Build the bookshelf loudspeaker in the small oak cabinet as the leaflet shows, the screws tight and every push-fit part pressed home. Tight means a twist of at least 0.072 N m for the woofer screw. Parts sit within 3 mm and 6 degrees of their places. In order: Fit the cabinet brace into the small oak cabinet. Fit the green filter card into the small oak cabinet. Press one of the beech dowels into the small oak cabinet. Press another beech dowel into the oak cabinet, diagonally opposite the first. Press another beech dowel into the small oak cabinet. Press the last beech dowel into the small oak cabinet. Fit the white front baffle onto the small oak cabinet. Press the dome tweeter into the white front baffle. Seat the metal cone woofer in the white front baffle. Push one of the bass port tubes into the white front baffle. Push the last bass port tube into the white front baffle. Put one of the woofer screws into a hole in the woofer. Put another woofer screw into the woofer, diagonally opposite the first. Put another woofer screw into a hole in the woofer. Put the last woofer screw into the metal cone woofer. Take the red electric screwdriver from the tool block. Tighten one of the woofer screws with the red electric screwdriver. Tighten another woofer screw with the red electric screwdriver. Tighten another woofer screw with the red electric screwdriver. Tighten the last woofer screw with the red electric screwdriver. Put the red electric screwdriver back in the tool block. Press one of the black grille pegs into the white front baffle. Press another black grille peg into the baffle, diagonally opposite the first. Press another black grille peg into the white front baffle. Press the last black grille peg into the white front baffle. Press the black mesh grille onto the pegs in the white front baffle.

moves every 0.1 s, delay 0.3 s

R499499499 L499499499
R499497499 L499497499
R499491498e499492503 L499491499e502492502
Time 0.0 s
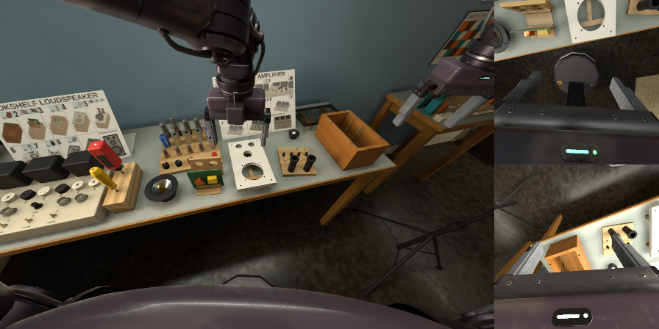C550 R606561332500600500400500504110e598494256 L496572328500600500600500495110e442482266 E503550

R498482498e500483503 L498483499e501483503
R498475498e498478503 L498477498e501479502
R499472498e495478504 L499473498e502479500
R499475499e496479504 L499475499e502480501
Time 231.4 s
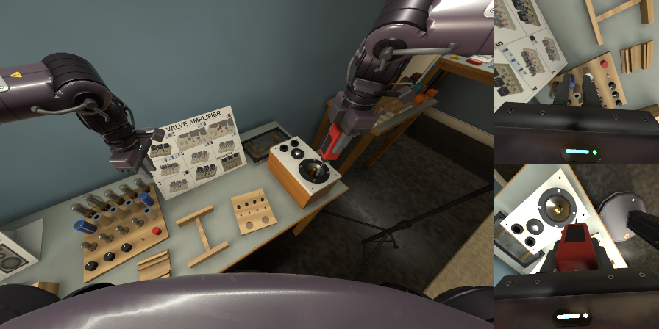C552 R563586333500600499500499400042e602502270 L425607324500600500500500400018e382523266 E500552

hold
hold
hold
hold
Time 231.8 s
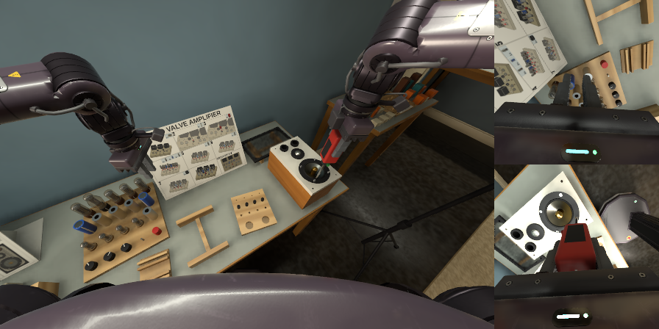C552 R564590334500600500501500400042e603503271 L425607324500600500500500400018e382523266 E500552

R500501499500500501500
R500504498e504507505
R501505498e505509505
R501504499501500501500e504508505
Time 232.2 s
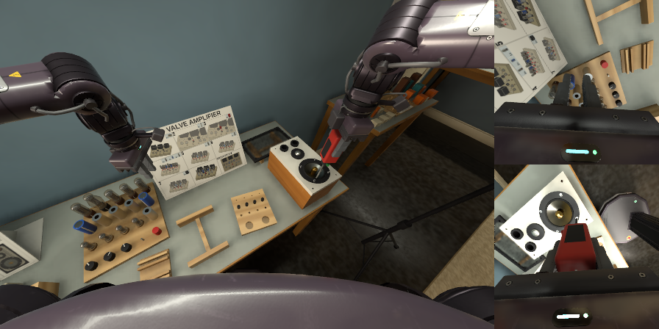C552 R564590334500600500500500400042e603503271 L425607324500600500500500400018e382523266 E500552

R500504499
R500504499
R500505498
R500506499
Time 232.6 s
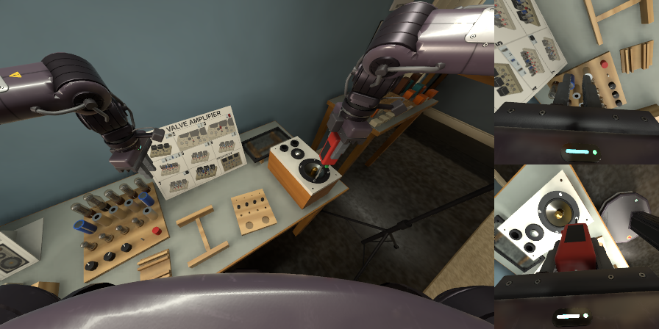C552 R564593334499600500501500400042e605507272 L425607324500600500500500400018e382523266 E500552

R500507499
hold
hold
R501507500
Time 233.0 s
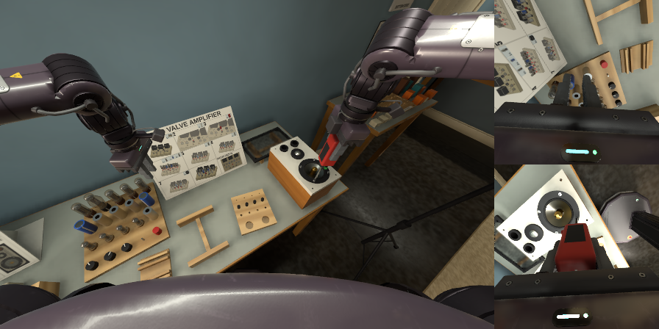C552 R565594335499600500500500400042e606508274 L425607324500600500500500400018e383523267 E500552

hold
R501507499
hold
R501507499
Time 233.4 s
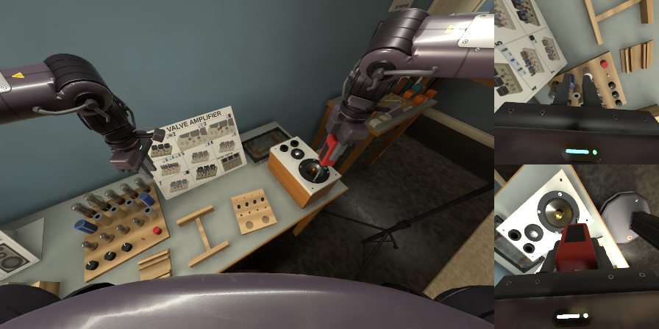C552 R564594335499600500500500400042e605508274 L425607324500600500500500400018e383523267 E500552

hold
R501507499
hold
R501507499
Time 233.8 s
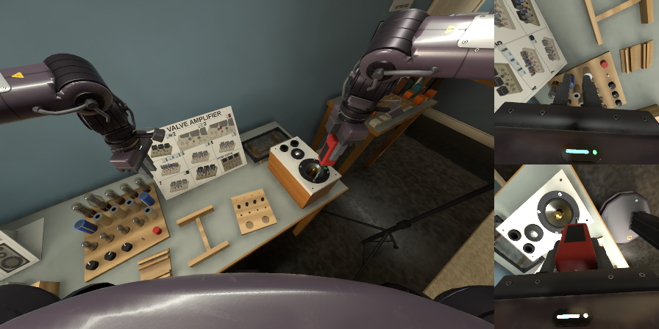C552 R565594335499600500501500400042e605508274 L425607324500600500500500400018e383523267 E500552

hold
hold
R501507499
hold
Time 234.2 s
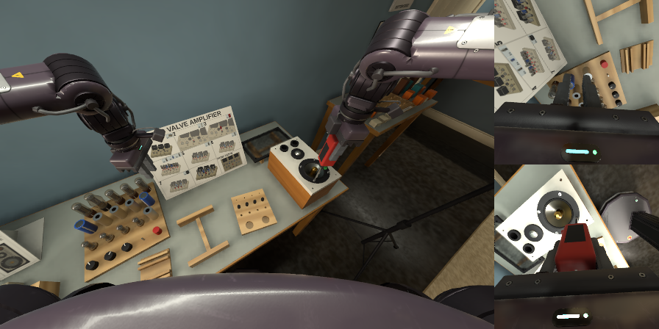C552 R565594335499600500501500400042e606508274 L425607324500600500500500400018e383523267 E500552

hold
hold
hold
hold
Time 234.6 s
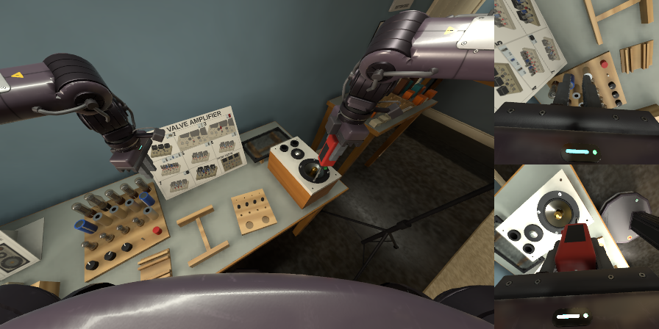C552 R565595335499600500501500400042e606508274 L425607324500600500500500400018e383523267 E500552

R501507499
hold
hold
hold
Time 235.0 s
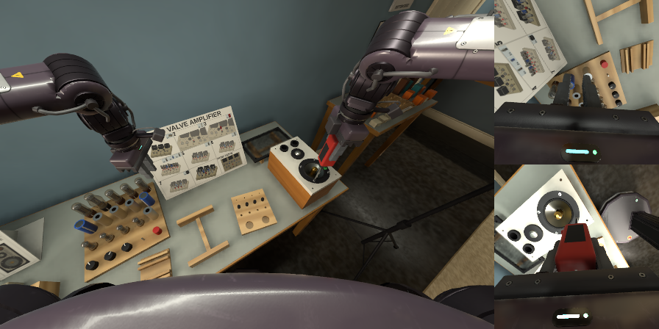C552 R565595335499600500501500400042e606508274 L425607324500600500500500400018e383523267 E500552

hold
hold
hold
R500506499
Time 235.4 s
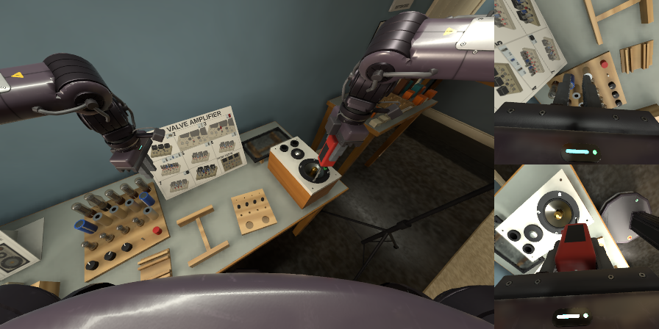C552 R565595335499600500501500400042e606508274 L425607324500600500500500400018e383523267 E500552

hold
hold
R501506499500501501500
hold
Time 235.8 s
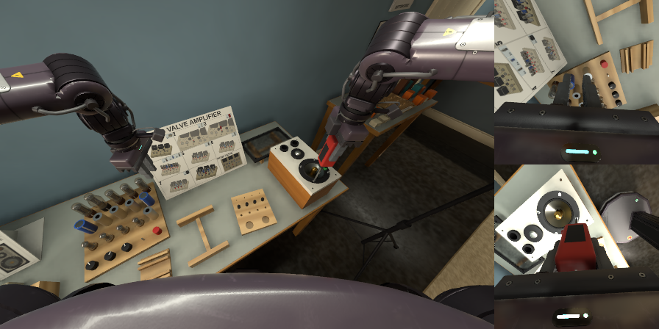C552 R564595335499600500500500400042e606508274 L425607324500600500500500400018e383523267 E500552

hold
hold
hold
R501503499500502501500
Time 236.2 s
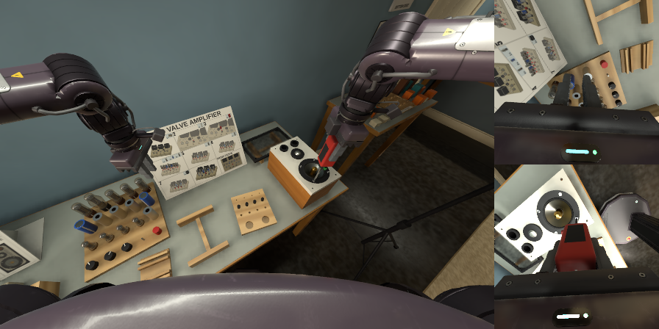C552 R564595335499600500503500400042e605508274 L425607324500600500500500400018e382523267 E500552

R501500499501500501500
R501499499501496501500
R501498499501492501500
R500496499501494500500
R499494499501498500500
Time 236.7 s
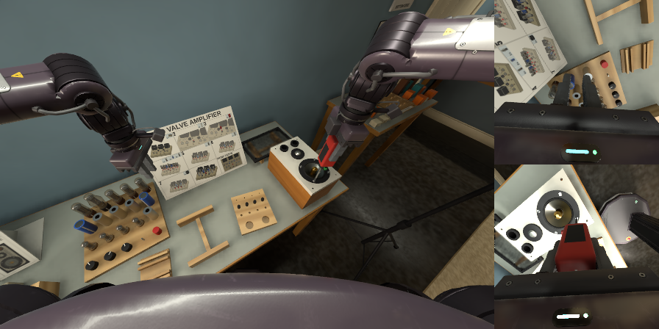C552 R564595335499600500503500400042e606508273 L425607324500600500500500400018e383523266 E500552

R500492499
R500493498
R500495498
hold
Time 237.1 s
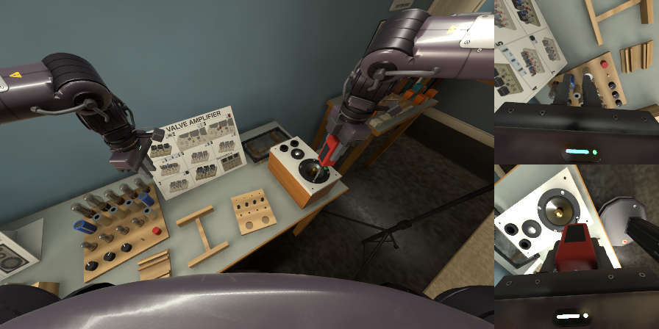C552 R564594335498600500510500401042e605507272 L425607324500600500500500400018e382523266 E500552

hold
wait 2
R499493501
R497488505500501500500
R490490515500503500500
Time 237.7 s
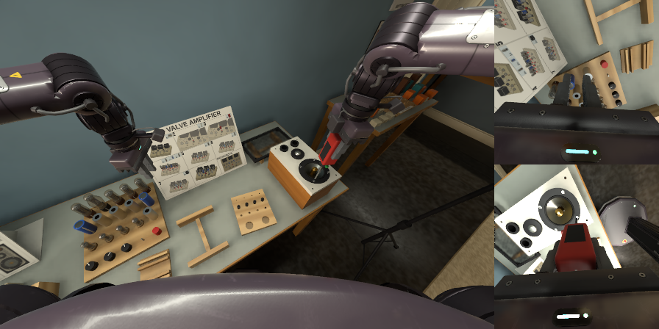C552 R564592334498600500510500401042e606507272 L425607324500600500500500400018e382523266 E500552

R484496524500505500500
R482499529500505500500e470497525
R483500528500505500500
R488502519501504500500
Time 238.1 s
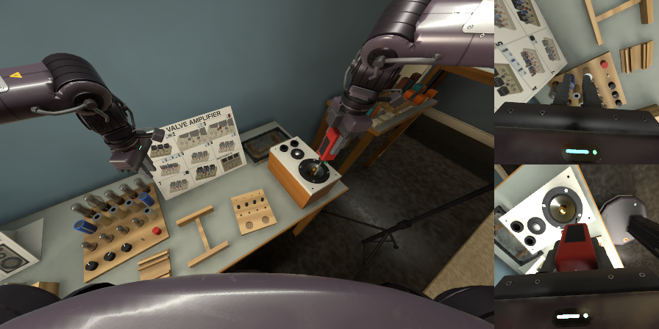C552 R562589338498600500508500400042e602506275 L425607324500600500500500400018e382523266 E500552

R494505509501502500500
R499503502
hold
hold
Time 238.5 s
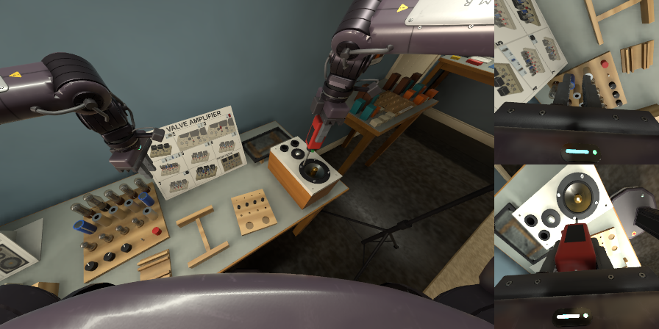C552 R555590350499600500501500400042e592506283 L426607324500600499500499400018e383523265 E500552

hold
hold
hold
R500501498
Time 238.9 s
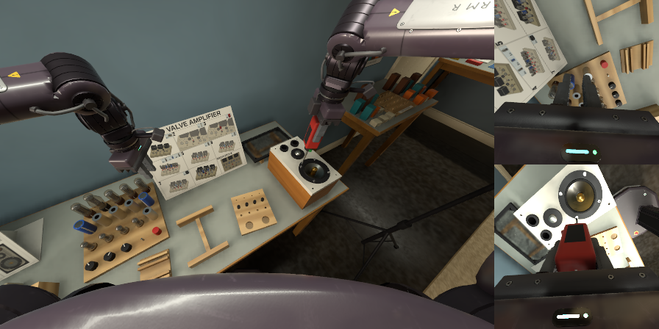C552 R555591351498600500500500400042e591506284 L425607324500600500500500400018e382523266 E500552

R501503498
R501503498
R501502498
R500502498
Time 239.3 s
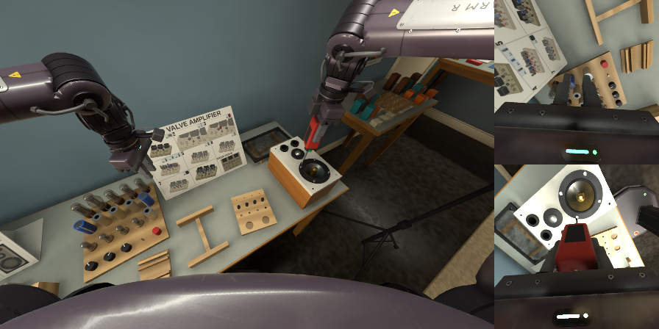C552 R555592351498600500501500400042e592506284 L425607324500600500500500400018e382523265 E500552

R500503498
R500505499
R500507499
hold
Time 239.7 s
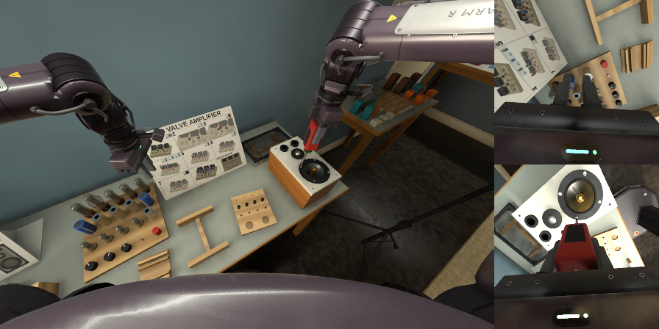C552 R555593351498600500500500400042e592507285 L425607324500600500500500400018e382523265 E500552

hold
hold
R501508499
hold
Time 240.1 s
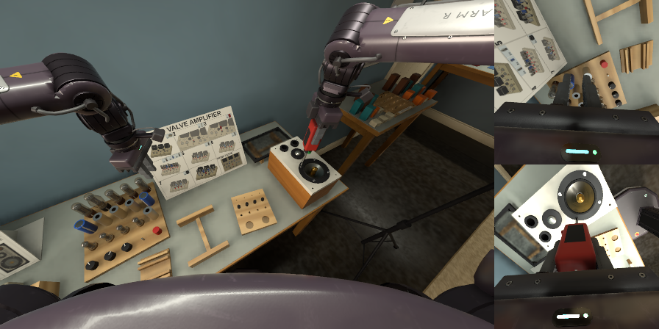C552 R555594351499600501500501400042e591507286 L425607324500600500500500400018e383523267 E500552

hold
hold
hold
hold
